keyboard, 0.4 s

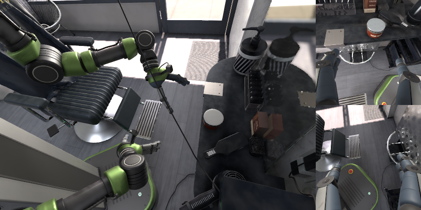R -161 653 263, 18 77 61, 95 2 -32, 126, tips 0 -75 146, 12 74 147, -12 74 147. L 9 521 395, 63 71 -32, -46 0 -89, 126, tips 0 75 145, 12 -74 147, -12 -74 147. Camera 1334, -11 82 56, 99 14 0

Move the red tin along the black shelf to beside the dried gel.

R> f36
